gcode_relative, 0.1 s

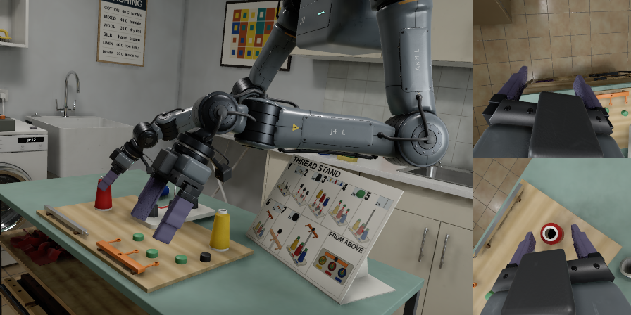R 592 -377 902, 56 -7 -82, -13 -99 0, 74. L 427 333 1037, 44 18 -88, 39 -92 0, 94. Base. Camera 419 979 1280, -18 -97 -19, -98 16 10

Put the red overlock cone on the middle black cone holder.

T1 G91 G1 X0.0 Y0.3 Z-0.1 A0.0 B0.0 C0.0 S36.3
